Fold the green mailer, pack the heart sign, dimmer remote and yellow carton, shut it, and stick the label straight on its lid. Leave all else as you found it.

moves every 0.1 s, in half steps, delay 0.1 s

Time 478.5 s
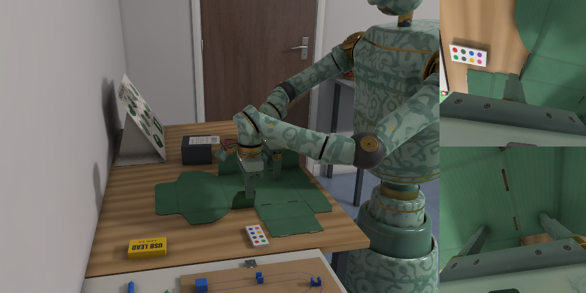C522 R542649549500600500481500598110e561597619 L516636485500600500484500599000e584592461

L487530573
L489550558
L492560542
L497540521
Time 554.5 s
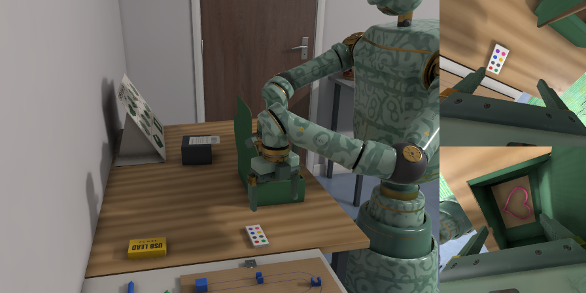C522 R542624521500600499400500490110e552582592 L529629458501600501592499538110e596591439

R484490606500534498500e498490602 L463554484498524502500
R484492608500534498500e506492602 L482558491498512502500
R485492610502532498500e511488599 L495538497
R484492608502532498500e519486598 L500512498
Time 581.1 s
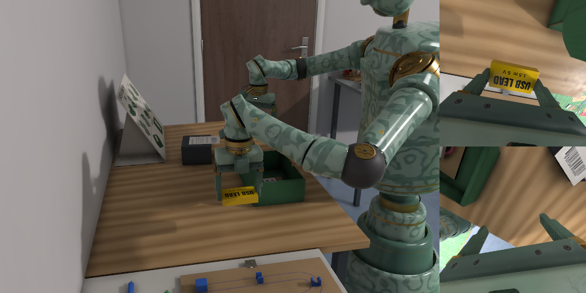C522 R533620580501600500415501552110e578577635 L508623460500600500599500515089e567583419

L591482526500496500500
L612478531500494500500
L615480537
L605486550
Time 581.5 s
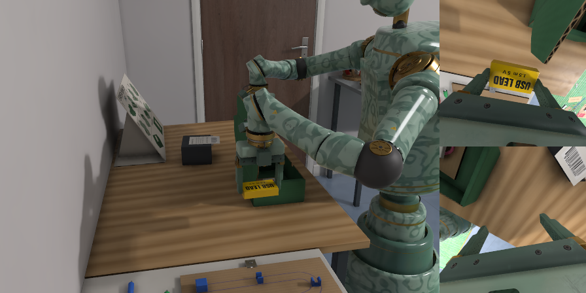C522 R533620580501600500415501552110e578577635 L525620464499600500598501518089e573578411

L591492567500504498500
L562500587500510498500e456522543
L533508606502514498500e434536573
L512514616502514498500e427534592
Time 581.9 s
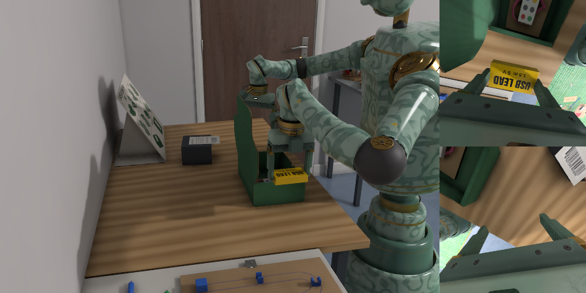C522 R533620580501600500415501552110e578577635 L543618479499600500599501515089e570578413

L502516615500510498500e431528602
L496514614e440524607
L490514615502498500500
L486514616502492500500
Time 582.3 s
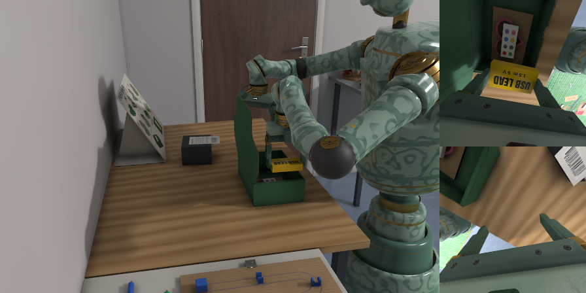C522 R533620580501600500414501552110e578577635 L544622504500600499600500508089e555585435

L486512607502490502500e472512604
L492506566502494502500e488510563
L499500522e497506521
hold
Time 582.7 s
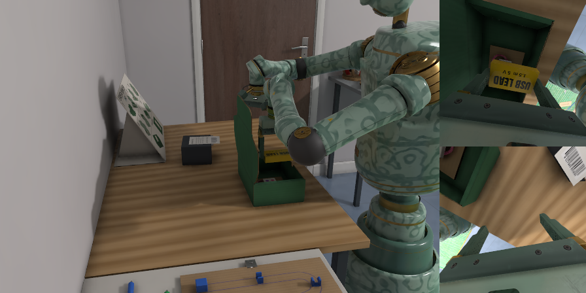C522 R533620580501600500414501552110e578577635 L542625525500600499599500513089e548587455

L500498498
hold
hold
hold
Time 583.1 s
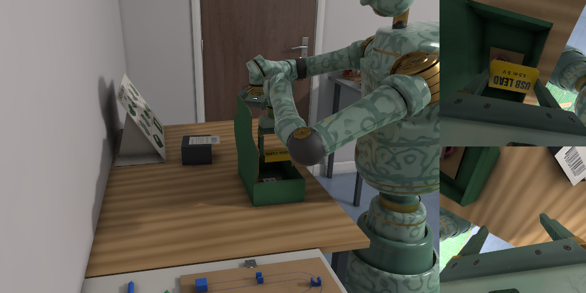C522 R533620580501600500414501552110e578577635 L542624526500600500599500513089e548587455

hold
hold
L484504529500498500500
L469508560
L464510570
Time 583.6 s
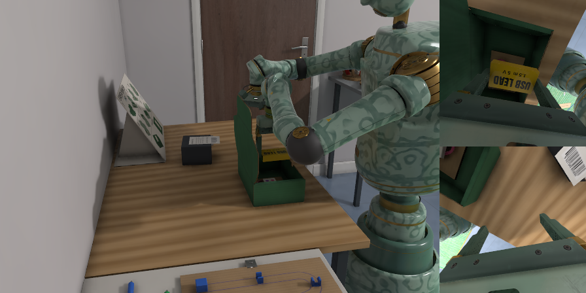C522 R533620580501600500415501552110e578577635 L539625530500600500599500514089e548587458

L468512566e503512570
L480526540e513526547
L494542513500498502500e519536517
L500548500e523538505
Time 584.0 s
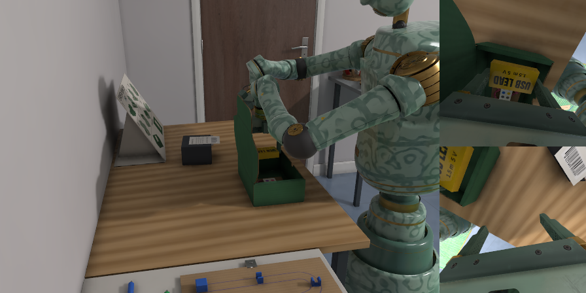C522 R533620580501600500414501552110e578577635 L534630541500600499599500515089e548590472

L500550500e523538503
L500550500e523536503
L502548500e523534503
L502538498
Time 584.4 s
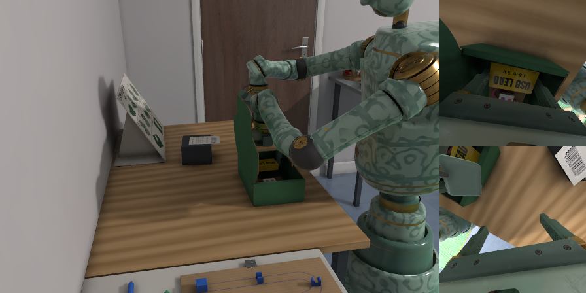C522 R533620580501600500415501552110e578577635 L533641541500600500599500515089e553598472

L502528500
L500514500
hold
hold
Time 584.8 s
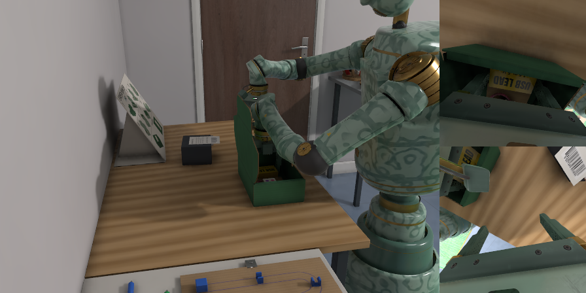C522 R533620580501600500415501552110e578577635 L533647541500600500599500515089e556602473

L502498500500500500512
hold
hold
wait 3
R502498500500500500460 L500464500
